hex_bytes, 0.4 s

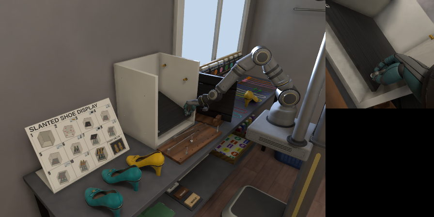R 167 670 1274, -23 95 21, -86 -30 41, 7, tips 13 30 104, 20 50 105, 6 48 106. Base. Camera 773, 1 45 89, 100 -2 0

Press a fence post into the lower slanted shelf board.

7F7805844800800800FFF800800800800800800800800800800800800
